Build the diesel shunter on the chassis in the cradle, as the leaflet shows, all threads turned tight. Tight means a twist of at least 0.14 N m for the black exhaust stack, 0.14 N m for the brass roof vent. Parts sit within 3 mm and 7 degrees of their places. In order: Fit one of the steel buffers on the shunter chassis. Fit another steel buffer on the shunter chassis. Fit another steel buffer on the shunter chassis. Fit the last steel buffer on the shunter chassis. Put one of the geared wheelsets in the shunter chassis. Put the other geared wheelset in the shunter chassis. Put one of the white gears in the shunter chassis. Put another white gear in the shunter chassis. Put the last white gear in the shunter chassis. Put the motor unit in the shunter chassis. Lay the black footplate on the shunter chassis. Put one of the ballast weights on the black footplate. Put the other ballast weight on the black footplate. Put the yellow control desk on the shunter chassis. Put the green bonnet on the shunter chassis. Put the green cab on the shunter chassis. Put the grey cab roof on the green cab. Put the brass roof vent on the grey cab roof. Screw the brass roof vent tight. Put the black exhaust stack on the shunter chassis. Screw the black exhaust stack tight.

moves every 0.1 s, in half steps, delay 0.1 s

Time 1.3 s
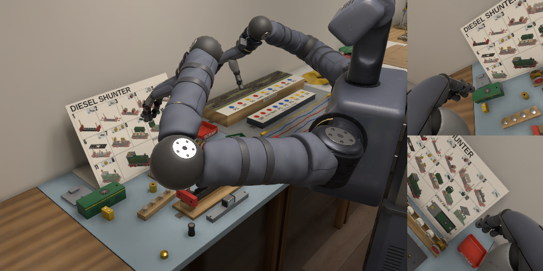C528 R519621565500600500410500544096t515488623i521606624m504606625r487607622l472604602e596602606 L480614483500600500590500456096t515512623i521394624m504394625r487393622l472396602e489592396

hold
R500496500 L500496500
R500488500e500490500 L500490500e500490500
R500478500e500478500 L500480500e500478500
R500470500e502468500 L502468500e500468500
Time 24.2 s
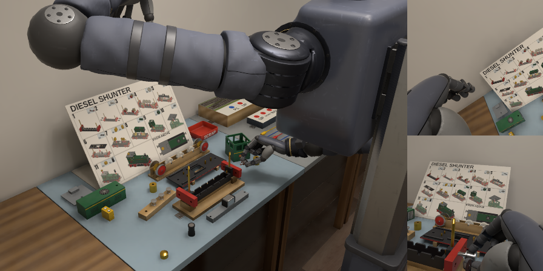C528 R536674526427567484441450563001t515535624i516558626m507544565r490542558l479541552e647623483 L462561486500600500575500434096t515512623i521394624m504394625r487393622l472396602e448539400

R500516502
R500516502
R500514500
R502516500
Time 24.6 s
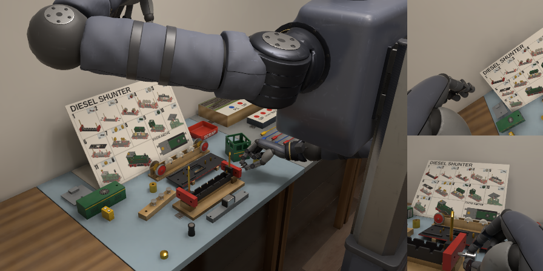C528 R536677527427566485441450563001t515535624i516558626m507544567r490542559l479540554e645625481 L462561486500600500575500434096t515512623i521394624m504394625r487393622l472396602e448539400

R500510500
R500504500
hold
hold
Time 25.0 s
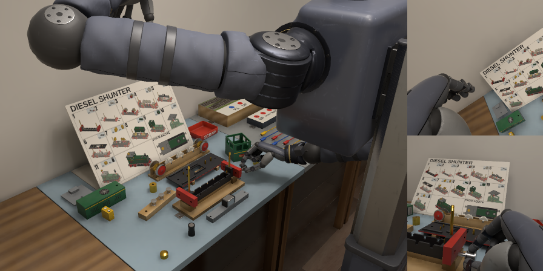C528 R536679527427566485441450563001t515535624i516558626m507544567r490542559l479540554e644625481 L462561486500600500575500434096t515512623i521394624m504394625r487393622l472396602e448539400

R498500500
R494500497
R492498497
R494498495
R494498495
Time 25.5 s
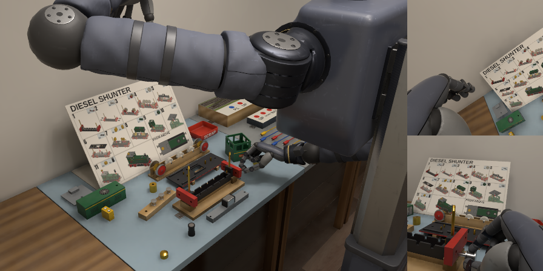C528 R535679526427566485441450563001t515535624i516558626m507544567r490542559l479540554e643625481 L462561486500600500575500434096t515512623i521394624m504394625r487393622l472396602e448539400

R497500494
hold
R498500498
hold
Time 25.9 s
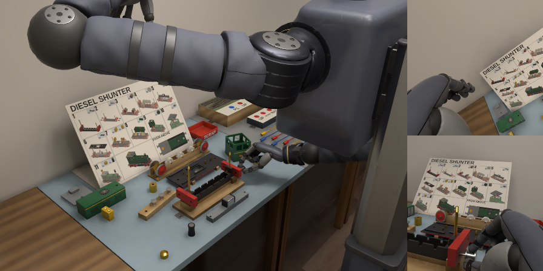C528 R534679526427566485441450563001t515535624i516558626m507544567r490542559l479540554e643625480 L462561486500600500575500434096t515512623i521394624m504394625r487393622l472396602e448539400

R500500500
hold
hold
hold
R502500498
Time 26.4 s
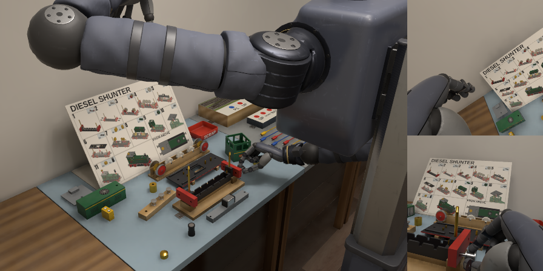C528 R534679525427566485441450563001t515535624i516558626m507544567r490542559l479540554e643625480 L462561486500600500575500434096t515512623i521394624m504394625r487393622l472396602e448539400

hold
R500500500
hold
hold
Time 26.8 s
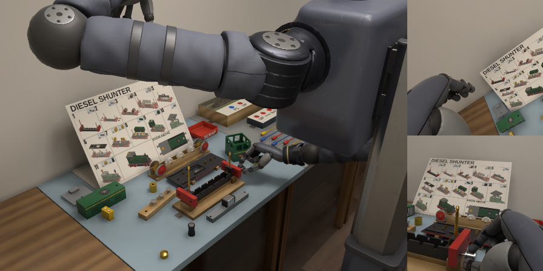C528 R534679525427566485441450563001t515535624i516558626m507544567r490542559l479540554e643625480 L462561486500600500575500434096t515512623i521394624m504394625r487393622l472396602e448539400

R493500493
R487500486t501504499m500500501r500499501l500500501
R491500489
hold
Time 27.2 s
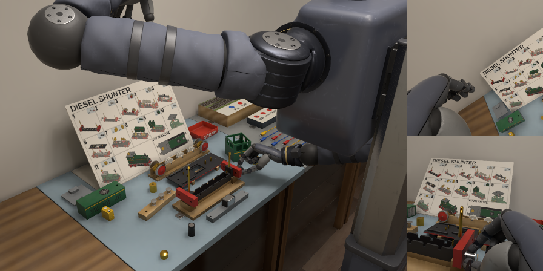C528 R532679524427566485441450563001t515535624i516558626m507544568r490541560l478540555e642626479 L462561486500600500575500434096t515512623i521394624m504394625r487393622l472396602e448539400

hold
hold
Li499500500m500507500r500502500
Li497500500m500533494r500520501l501508504
Li495500500m501555473r501552487l503537506
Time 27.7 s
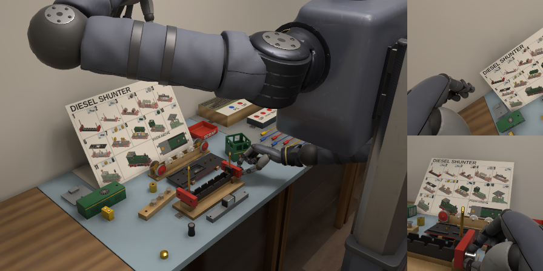C528 R533679524427566485441450563001t515535624i516558626m507544568r490541560l478540555e642626479 L462561486500600500575500434096t515512623i520394624m504406625r488399622l472397603e448539400

Li495500500m502551457r502562457l507561486
Lm502528461r502542447l506553460
Lr502514461l505527456
Lm500503491r501501487l501504474
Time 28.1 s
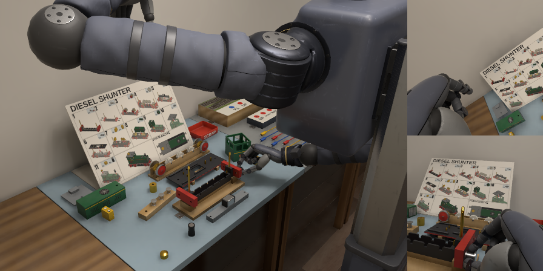C528 R533679524427566485441450563001t515535624i516558626m507544568r490541560l478540555e642626479 L462561486500600500575500434072t515512623i515395624m506456580r490460571l479462572e448539400

Lm500500494r500500498l500500491
Lm500500496r500500498
Ll500500498
Lr500500498l500500498
Lr500500498
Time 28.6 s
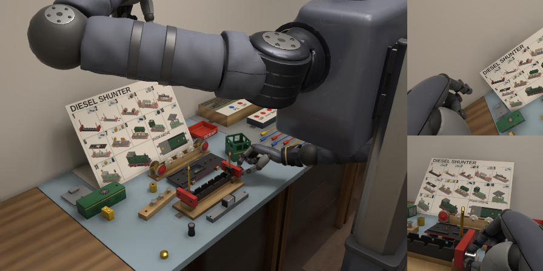C528 R533679524427566485441450563001t515535624i516558626m507544568r490541560l478540555e642626479 L462561486500600500575500434072t515512623i515395624m506457575r490460567l479461561e448539400

Ll500500498
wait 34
Rt501502499i500497499
Rt500501500i500499500
Rt500499500i500501500
Rt500497500i500503500
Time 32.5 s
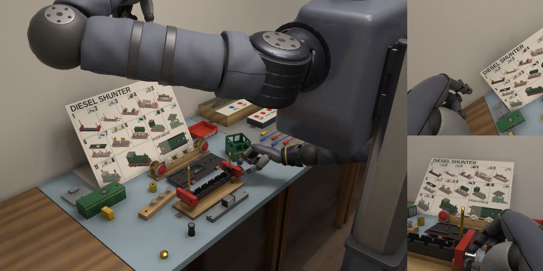C528 R533679524427566485441450563002t515535624i516559626m507544568r490541560l478540555e642626479 L462561486500600500575500434072t515512623i515395624m506457575r490460566l478461560e448539400

Rt500496500i500504500
Rt500493500i499507500m500500501r500500501l500500501
Rm500500502r500500502l500500502
Rm500499503r500499504
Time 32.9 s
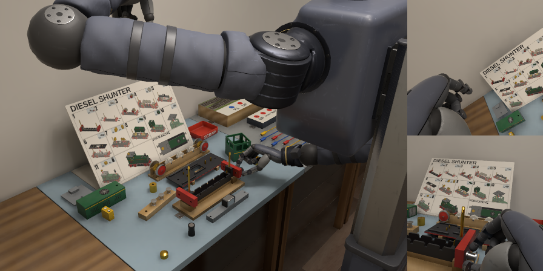C528 R533679523427566485441450563010t515529624i516564626m507544569r490541561l478540555e642626479 L462561486500600500575500434072t515512623i515395624m506457575r490460566l478461560e448539400

Rm500499504l500500502
Rr500500502
R500494500r500500502l500500501 L502506500t500494502i500512502
R500478500m499501502l501500501 L504522504496502504500t500488502i500517502
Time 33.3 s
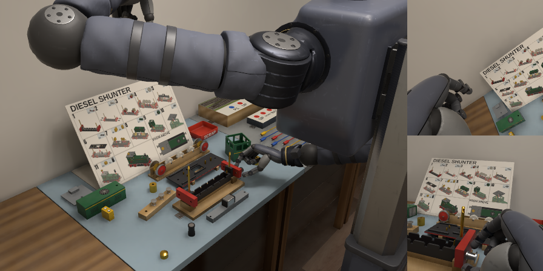C528 R532679523427566485441450563013t515527624i515567626m507543573r490540565l478540558e642626479 L462561486500600500575500434071t515512623i515395624m506457575r490460566l478461560e448539400

R502460504500500498500 L505542509493502507500t500489501i500516501
R504440515501498494500m500501501 L511564513489504511500t500489500i500511500
R505432525499498488500l500499501 L512576517486506513500t500491499i500511500
R508442535500498482500 L512572517489504511500t500490500i500511500
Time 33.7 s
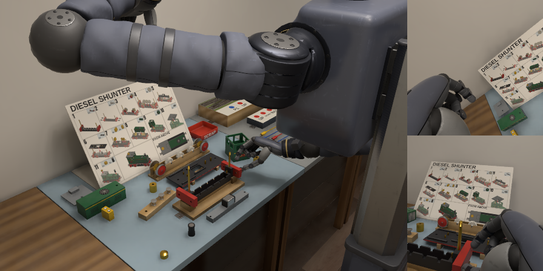C528 R533668525429569485439452563013t515527624i515567626m506544574r490540566l479540559e653619497 L463572487494600493573500432047t515498625i515415626m506457575r490460566l478461560e447543405

R511452542503496478500e531424683 L510564515489504511500t500489500i500512500
R513454548503494476500e511412666 L511566513489504511500t500489500i500512500
R516446556505492470500e491388668 L511580513488504513500t500490500i500506500
R519436565508490463500e477362664 L512594516486506515500t500491500i500506500
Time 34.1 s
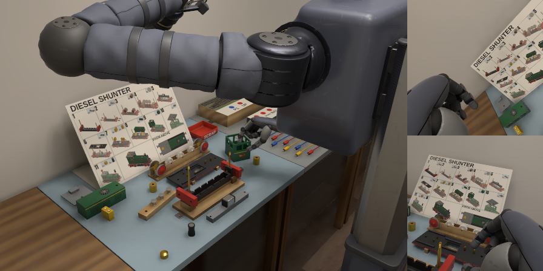C528 R536657535443580483430462560013t515527624i515567626m507544574r490540566l479539559e656599535 L465587491485598485571500430027t515485625i515429626m506457574r490460566l478461560e446548413

R520434571511490459500 L516600520484508516500t500490500
R522434573512488461500 L516600520484506516500t500498500i500507499e509536561
R522434571512486463500 L514598518486506517500t501488497i502515496m500500497r500500498l501499498e513536560
R519434567514486463500 L516596516486506517500t500497499i500502499m500500499r500499500l500500499e517542560
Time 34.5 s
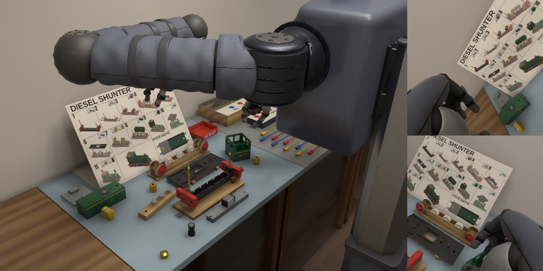C528 R541644551470595488416480550013t515527624i515567626m507544574r490540566l479539559e651572557 L468609494473593474567499426016t515477625i515435625m506457574r490460566l478461560e448556426

R515438560514486465500 L516596516486506517500t501490498i501506498m500500498r500500499l500500498e521546561
R514444554514484469500 L516598518488508519500t499502501i498491502m500500502r500500501l500500501e527550561
R511456542511486477500 L516602518486508519500e531552560
R507470527508490485500 L514600520486506517500i499493502e538554559
